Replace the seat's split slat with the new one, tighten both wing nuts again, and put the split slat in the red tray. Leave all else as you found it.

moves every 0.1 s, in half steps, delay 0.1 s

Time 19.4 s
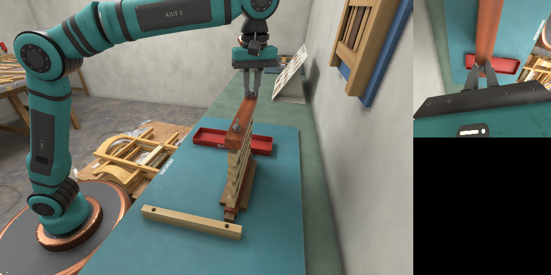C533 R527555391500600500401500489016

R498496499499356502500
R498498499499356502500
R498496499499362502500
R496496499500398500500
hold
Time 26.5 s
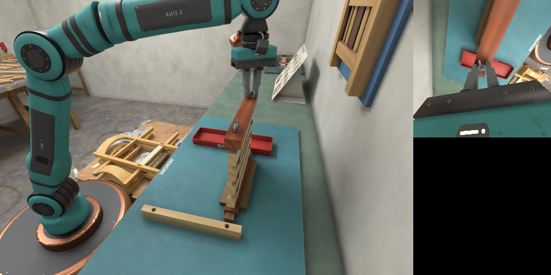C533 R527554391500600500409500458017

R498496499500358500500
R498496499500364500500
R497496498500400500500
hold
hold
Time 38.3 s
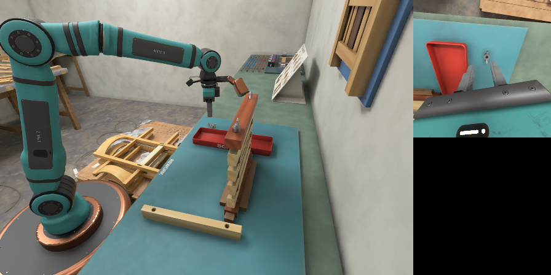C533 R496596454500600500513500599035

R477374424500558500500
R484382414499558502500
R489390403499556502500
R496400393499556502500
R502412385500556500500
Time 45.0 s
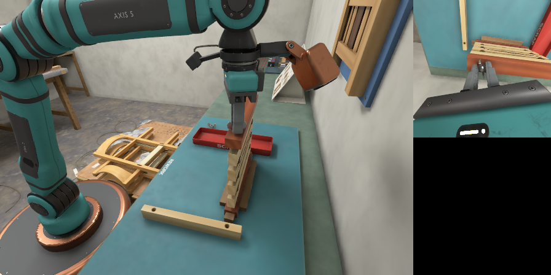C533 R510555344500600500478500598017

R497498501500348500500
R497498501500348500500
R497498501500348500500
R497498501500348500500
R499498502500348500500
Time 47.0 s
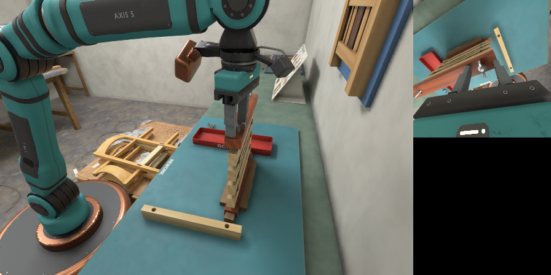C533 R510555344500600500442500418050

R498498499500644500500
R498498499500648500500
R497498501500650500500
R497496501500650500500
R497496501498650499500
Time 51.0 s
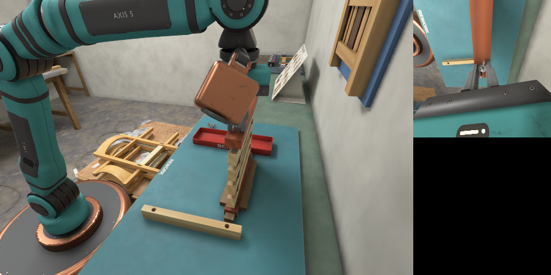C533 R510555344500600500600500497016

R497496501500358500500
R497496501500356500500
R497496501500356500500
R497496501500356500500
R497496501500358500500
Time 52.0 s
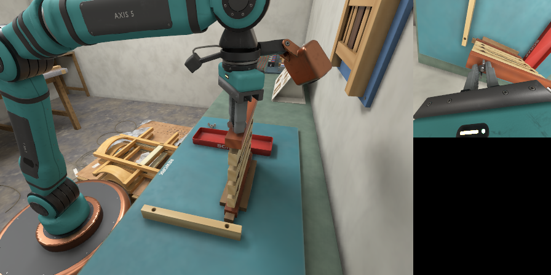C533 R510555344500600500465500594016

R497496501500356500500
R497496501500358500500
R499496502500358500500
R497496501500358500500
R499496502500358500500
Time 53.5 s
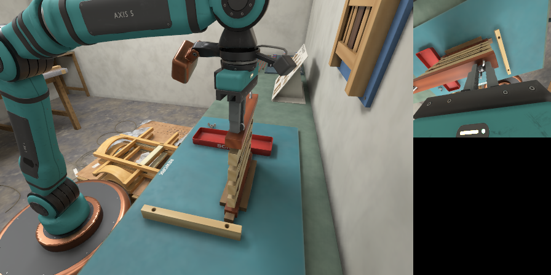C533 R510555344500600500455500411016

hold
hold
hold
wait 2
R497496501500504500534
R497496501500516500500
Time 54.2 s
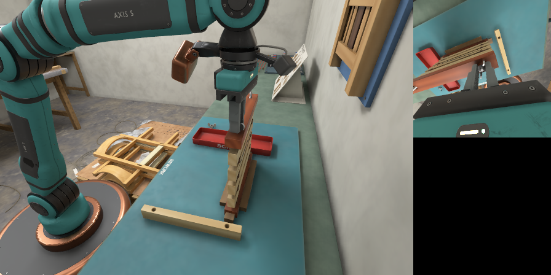C533 R510555344500600500455500411024

R497498501500552500500
R497498501500590500500
R497498501500622500500
R497498501500636500500
R498498499500640500500
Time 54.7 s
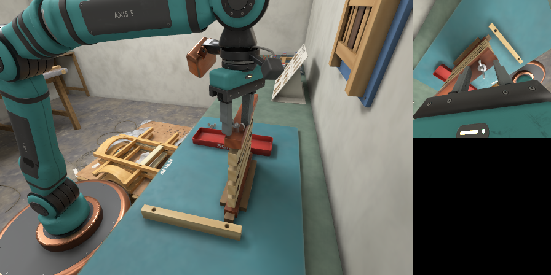C533 R510555344500600500413499450050

R498498499500640500500
R498498499501640498500
R497498501501642498500
R497498501501642498500
R497498501500642500500
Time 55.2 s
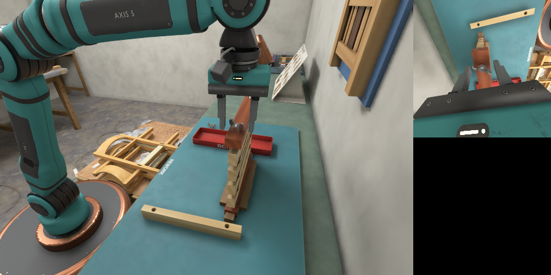C533 R510555344499600500410499544050

R497498501498642499500
R499498502498642499500
R499496502498642499500
R497496501500640500500
R498496499500640500500
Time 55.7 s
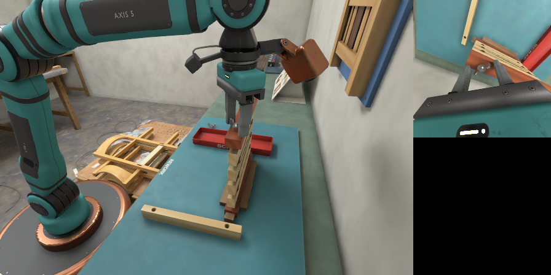C533 R510555344500600500476500597050

R498498499500640500500
R497498501498642499500
R497498501498642499500
R497496501498642499500
R497496501500636500500
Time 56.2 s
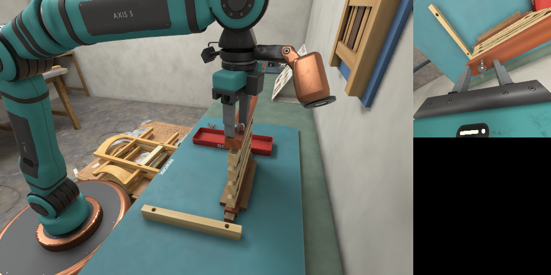C533 R510555344501600500574499567050

R497498501500604500500
R497498501500566500460
R497498501499532502460
R500496500499506502460
R500498500500460500477
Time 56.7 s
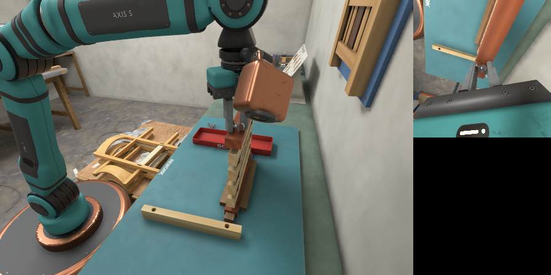C533 R510555344500600500597500525017

R497498501500414500500
R497498501500378500500
R497498501500362500500
R497498501500356500500
R497496501500356500500
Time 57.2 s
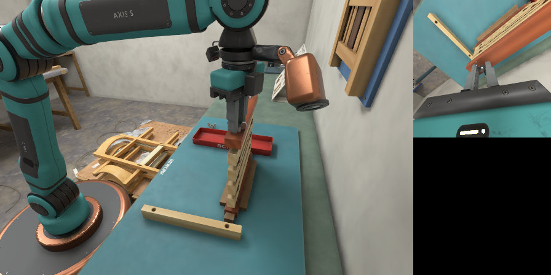C533 R510555344500600500554500584016

R497496501500354500500
R497496501500354500500
R497498501500354500500
R497498501500356500500
R499498502502356501500
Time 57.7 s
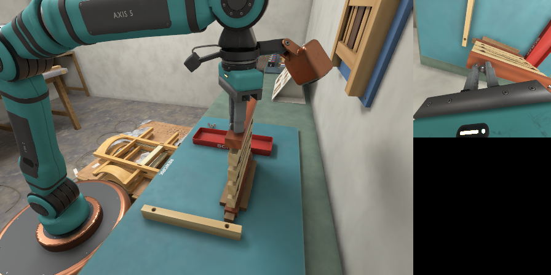C533 R510555344500600500468500595016

R499498502502356501500
R499498502502354501500
R497498501500354500500
R497496501500354500500
R497496501500354500500
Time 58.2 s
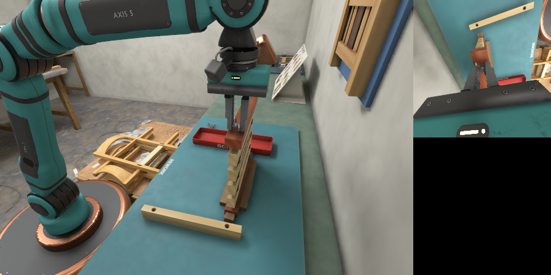C533 R510555344500600500401500514016

R499496502500354500500
R499496502499354502500
R499498502499356502500
R497498501499362502500
R497498501500400500500
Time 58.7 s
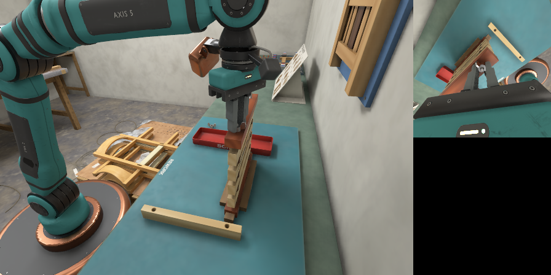C533 R510555344500600500434500425016

R497498501500442500500
hold
hold
hold
hold
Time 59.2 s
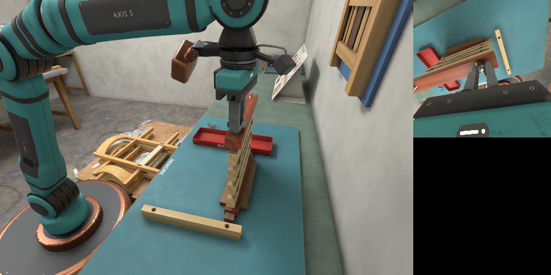C533 R510555344500600500455500411016

R497498501499504502534
R497498501499516502500
R497498501500554500500
R497496501500596500500
R498496499500628500500
R498496499500644500500
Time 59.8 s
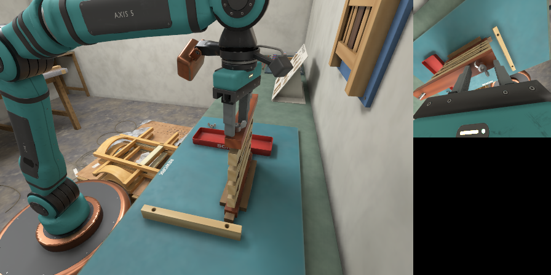C533 R510555344500600500436500423050

R500498500500648500500
R497498501501650498500
R497498501501650498500
R497498501501652498500
R497498501500650500500
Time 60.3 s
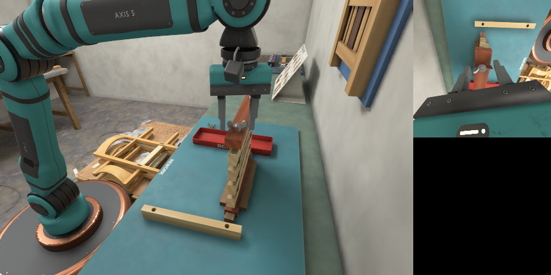C533 R510555344499600500401499513050

R497498501498650499500
R497498501498650499500
R497496501498650499500
R497496501500650500500
R498496499500650500500
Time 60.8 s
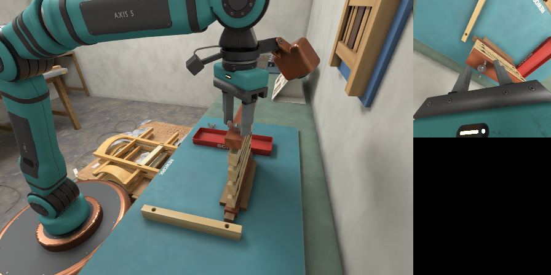C533 R510555344500600500461500592050

R498498499500650500500
R498498499498650499500
R499498502498650499500
R499498502498650499500
R499496502500652500500
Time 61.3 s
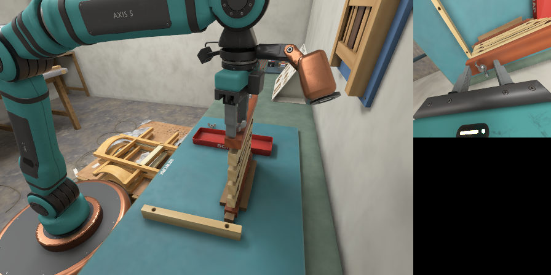C533 R510555344500600500567499574050

R497496501500652500500
R497496501500650500500
R497498501499650502500
R497498501500650500500
R498498499502650501500
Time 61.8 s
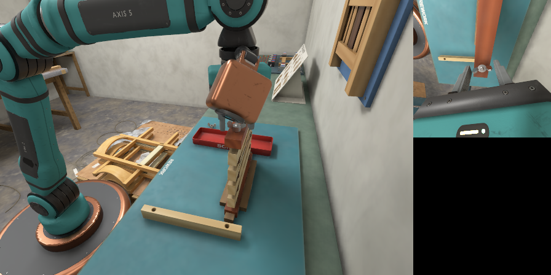C533 R510555344501600500600499490050

R498498499502650501500
R498496499502650501500
R497498501500650500500
R497498501500644500500
R497498501500610500500
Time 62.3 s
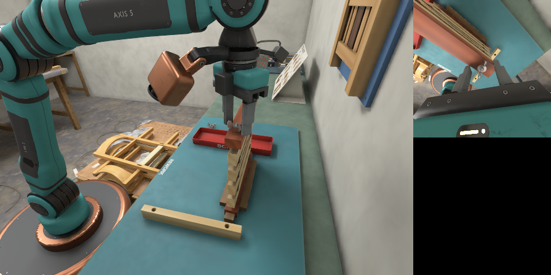C533 R511555344500600500542500409050

R497498501502570501460
R498498499502534501460
R497496501502508501460
R497496501500462500473
R497496501500416500500
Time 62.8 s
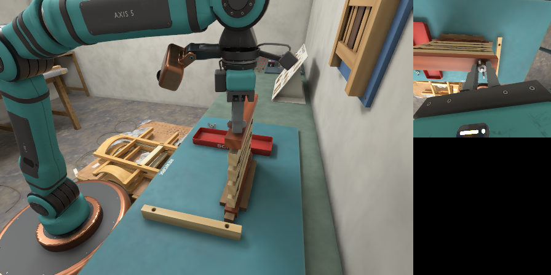C533 R510555344500600500494500400017

R497496501500380500500
R497496501500364500500
R497496501500358500500
R497496501500358500500
R497496501500356500500
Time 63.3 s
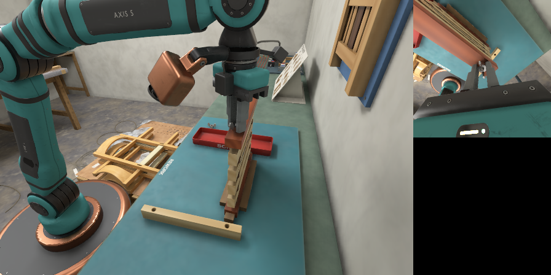C533 R510555344500600500561500421017

R497496501500358500500
R497496501500356500500
R497496501500358500500
R497496501500358500500
R497496501500358500500
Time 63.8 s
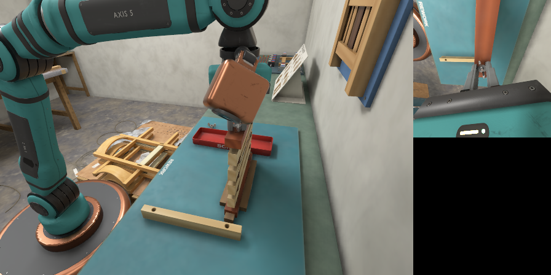C533 R510555344500600500600500507017

R497496501500356500500
R497496501500356500500
R497496501500356500500
R497496501500358500500
R497496501500358500500
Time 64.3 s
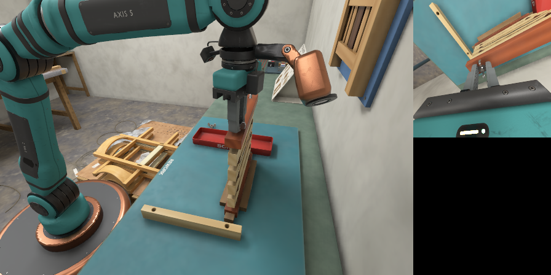C533 R510555344500600500549500587017

R497496501500358500500
R497496501500358500500
R497496501500356500500
R497496501500356500500
R498496499500356500500
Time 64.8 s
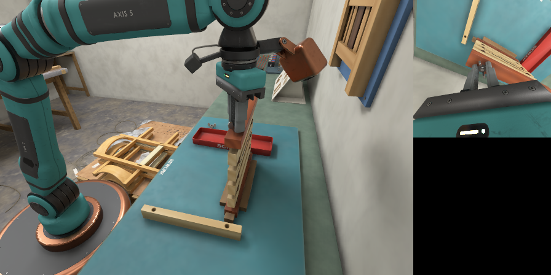C533 R510555344500600500455500589017

R500496500500358500500
R500496500500358500500
R497496501500358500500
R497496501500358500500
R497496501500356500500
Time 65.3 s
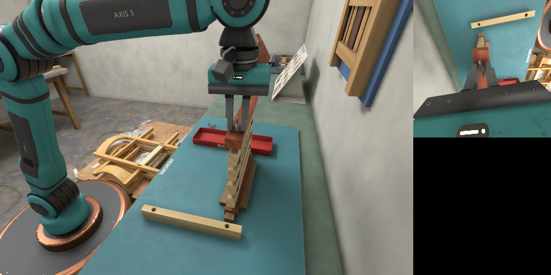C533 R510555344500600500401500512017

R497496501500356500500
R500496500500356500500
R498496499500364500500
R498496499500402500500
R497496501500444500500
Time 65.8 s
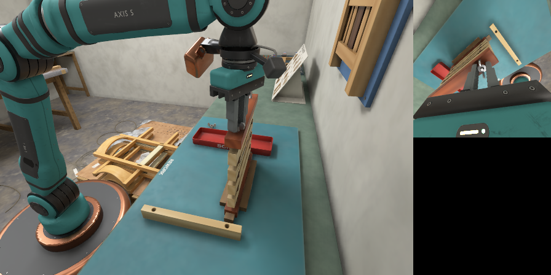C533 R510555344500600500441500419017

hold
hold
hold
hold
R497496501500504500533
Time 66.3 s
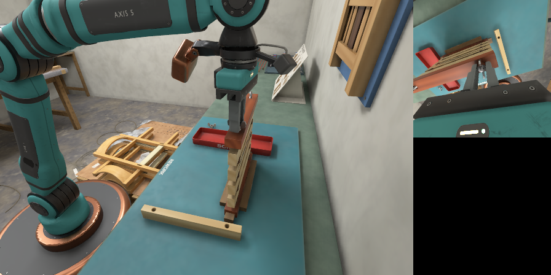C533 R510555344500600500455500411017

R497496501500516500500
R497496501500554500500
R498498499500594500500
R498500499500626500500
R498498499500640500500
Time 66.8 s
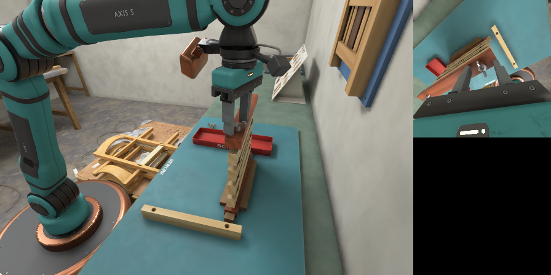C533 R510555344499600500423499436050

R497498501501646498500
R497498501501648498500
R497498501501648498500
R497498501500648500500
R499498502500648500500
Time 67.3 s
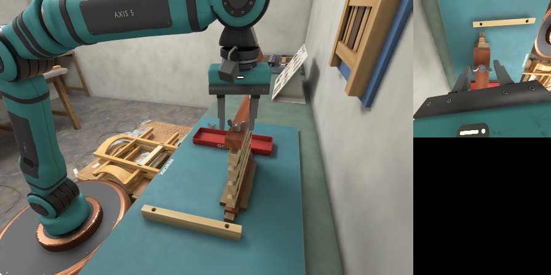C533 R510555344499600500405499531050

R499498502498648499500
R497496501498648499500
R497496501498648499500
R498496499498648499500
R498498499498648499500
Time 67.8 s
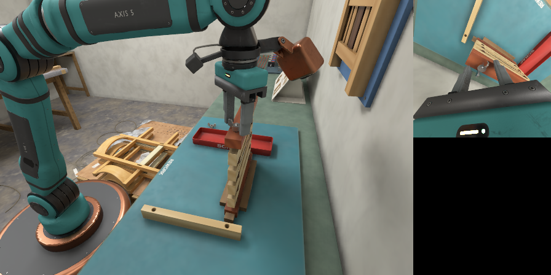C533 R510555344500600500477500597050

R498498499500648500500
R497498501500648500500
R497496501500648500500
R497498501498648499500
R497498501498646499500
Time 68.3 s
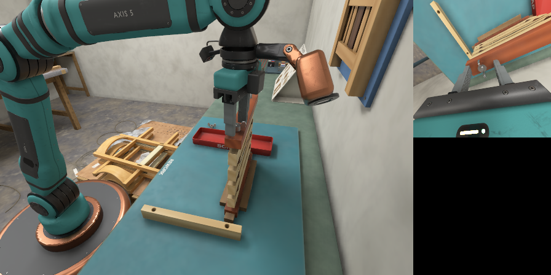C533 R510555344500600501563499578050

R497498501500646500500
R499496502500648500500
R499496502500648500500
R497496501499648502500
R497498501499648502500
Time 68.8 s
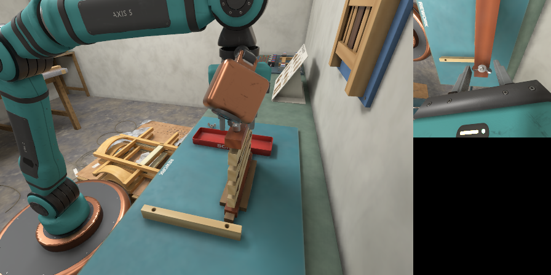C533 R510555344501600500597499477050

R498498499502648501500
R498498499500648500500
R498496499500648500500
R497496501500640500500
R497498501502608501500
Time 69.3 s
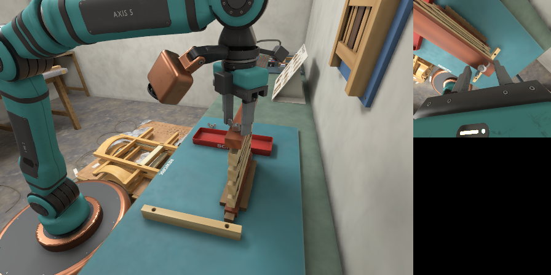C533 R510555344500600499532499405050

R497498501502568501460
R498498499502534501460
R498498499500508500460
R497498501500460500477
R497498501500410500500
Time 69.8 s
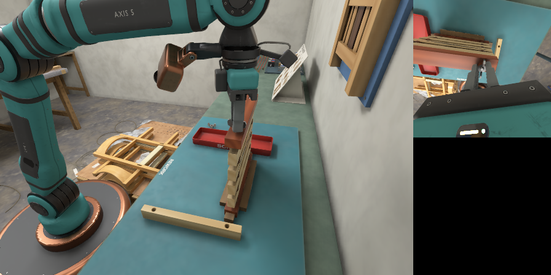C533 R510555344500600500507500400016

R497498501500372500500
R497498501500356500500
R497498501500350500500
R497498501500350500500
R497498501500350500500
